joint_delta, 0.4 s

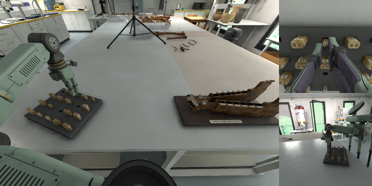R joints -82 105 79 82 76 103 18, 659 355 78, 0 0 -100, -36 -93 0, 11. Torso joints 617. Base. Head -1 43. Camera 239 -1 451, 73 -1 -68, -1 -100 0

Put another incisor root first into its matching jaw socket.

R513532481458479533515496
